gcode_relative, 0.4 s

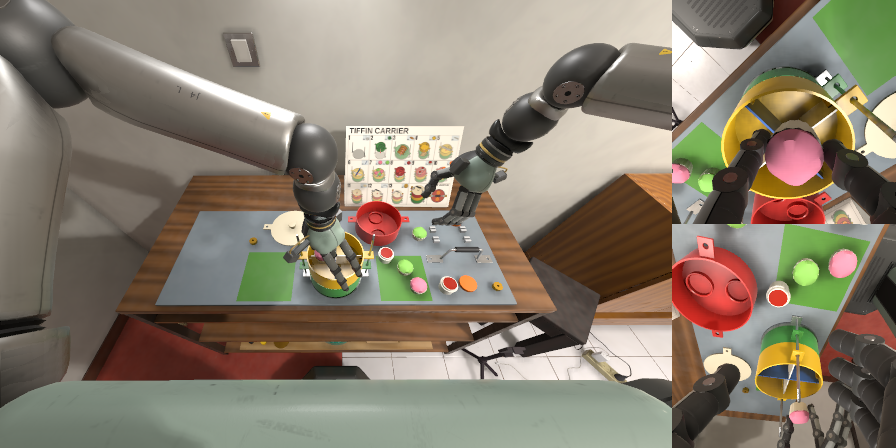R 505 -246 282, -3 38 -92, -97 -24 -7, 69, tips 0 -44 145, 23 42 147, 0 42 146, -23 43 147. L 414 26 206, 5 -1 -100, 71 70 3, 39, tips 0 38 145, 23 -92 137, 0 -18 157, -23 -92 137. Base. Head 0 52. Camera 131 -3 694, 61 0 -79, 0 -100 0

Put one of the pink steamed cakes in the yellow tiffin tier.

T1 G91 G1 X0.0 Y-0.2 Z-0.1 A0.0 B0.0 C0.0 S69.1
T2 G91 G1 X-0.3 Y-0.2 Z-31.7 A0.1 B-0.2 C0.1 S24.0
